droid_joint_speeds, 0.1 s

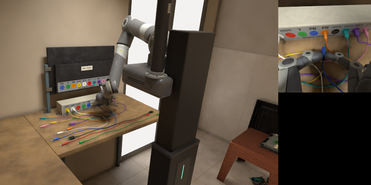R joints 19 76 22 121 35 -74 85, 585 13 65, 70 -12 -71, -15 -99 2, 4, tips 0 -17 158, 30 126 155, 0 10 161, -30 126 156. Torso joints 981. Base. Camera -623 775 675, 69 -65 -33, -66 -74 8

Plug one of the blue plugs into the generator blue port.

[-0.06, 0.13, -0.08, -0.35, -0.54, 0.43, -0.18, 1.00, 0.000, 0.000, 0.000, 0.000, 0.000, 0.000, 0.000, 0.000, 0.000, 0.000, 0.000, 0.000, 0.000, 0.000, 0.000, 0.00]
